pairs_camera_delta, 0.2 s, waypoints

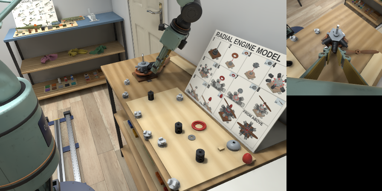R 69 -145 1133, -37 61 70, 50 -50 71, 25. Camera 1353, -9 -84 -53

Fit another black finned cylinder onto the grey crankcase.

position x=-4 y=-1 z=+2 rotation rx=+0.6 ry=+0.0 rz=-0.3 grip=-1
